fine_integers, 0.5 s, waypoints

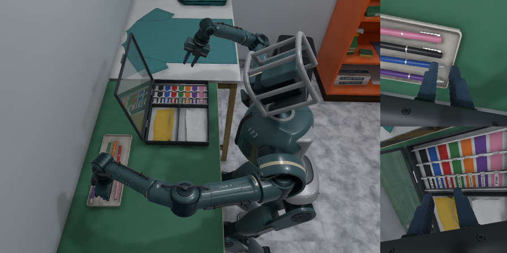R 361 -451 208, 39 -1 -92, -92 -1 -39, 30. L 652 185 71, 15 -3 -99, 4 100 -2, 18. Base. Camera 315 786 1148, 2 -66 -75, -100 -3 0
36103,-45077,20802,-20169,19991,-4207,2960,65153,18527,7075,524,29931,-345,1763,0,0,0

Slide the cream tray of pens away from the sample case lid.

36141,-45048,20761,-20174,20013,-4164,2960,65791,19227,6974,-36,29802,-110,1763,45,-42,-3
